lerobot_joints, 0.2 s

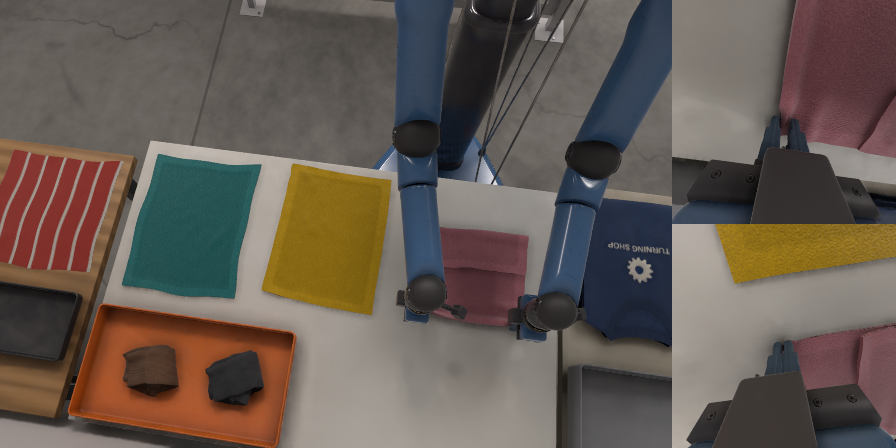R joints -10 30 57 0 -90 101, 590 -120 855, -5 0 -100, -100 0 5, 3. L joints -10 30 58 0 -88 -80, 597 128 856, -1 0 -100, -100 0 1, 14. Torso joints 762. Base. Camera 800 -258 2039, -31 -6 -95, -14 99 -1
{"right_j1.pos": -10.4, "right_j2.pos": 30.4, "right_j3.pos": 56.6, "right_j4.pos": 0.5, "right_j5.pos": -89.7, "right_j6.pos": 100.6, "right_grip.pos": 3, "left_j1.pos": -9.5, "left_j2.pos": 29.9, "left_j3.pos": 57.5, "left_j4.pos": 0.1, "left_j5.pos": -88.3, "left_j6.pos": -80.2, "left_grip.pos": 15, "t1.pos": 761.9, "forward.pos": 0.0, "left.pos": 0.0, "turn_left.pos": 0.0}

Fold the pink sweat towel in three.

{"right_j1.pos": -10.4, "right_j2.pos": 30.5, "right_j3.pos": 56.0, "right_j4.pos": 0.4, "right_j5.pos": -89.3, "right_j6.pos": 100.6, "right_grip.pos": 4, "left_j1.pos": -9.5, "left_j2.pos": 29.4, "left_j3.pos": 58.0, "left_j4.pos": 0.1, "left_j5.pos": -88.3, "left_j6.pos": -80.2, "left_grip.pos": 10, "t1.pos": 761.7, "forward.pos": 0.0, "left.pos": -0.1, "turn_left.pos": 0.0}
